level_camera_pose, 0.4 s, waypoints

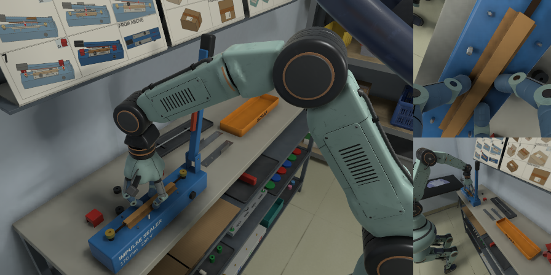R -137 569 551, 0 100 0, -80 0 59, 29, tips 0 -22 147, 20 12 147, -20 11 147. Base. Camera 1489, 1 57 82, 100 -1 0
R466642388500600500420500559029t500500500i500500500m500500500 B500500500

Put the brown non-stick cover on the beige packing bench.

R466641388501600500420500559002t500509497i489493496m512494496
